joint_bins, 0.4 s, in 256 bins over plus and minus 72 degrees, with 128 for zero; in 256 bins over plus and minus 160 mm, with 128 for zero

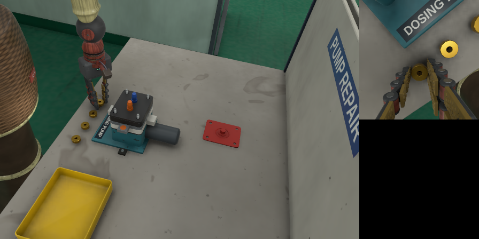R joints 7 20 53 101 0 6 -130, 415 -49 25, -1 0 -100, -85 -53 0, 27. Torso joints 365. Camera 525 -852 737, 16 69 -71, 99 -13 10

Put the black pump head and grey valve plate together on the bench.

128 127 128 129 128 129 128 77 128
